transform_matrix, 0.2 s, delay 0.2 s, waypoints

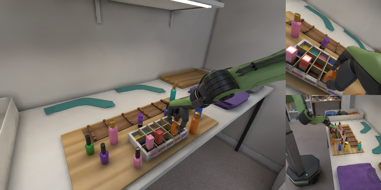R 294 -403 91, 2 3 -100, 72 -69 -1, 18, tips 15 24 124, 15 70 125, 7 43 73, -10 40 65. Base. Camera 343 21 418, 17 -88 -45, -98 -21 3
matrix: 0.692 0.721 0.017 0.294 0.721 -0.692 0.035 -0.403 0.037 -0.012 -0.999 0.091; gripper: 0.018; thumb: 0.015 0.024 0.124; index: 0.015 0.070 0.125; middle: 0.007 0.043 0.073; ring: -0.010 0.040 0.065
base: 0.000 0.000 0.000

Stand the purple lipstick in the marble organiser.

matrix: 0.748 0.663 0.018 0.294 0.663 -0.748 0.029 -0.404 0.033 -0.010 -0.999 0.107; index: 0.015 0.071 0.126; middle: 0.007 0.043 0.074; ring: -0.010 0.040 0.066
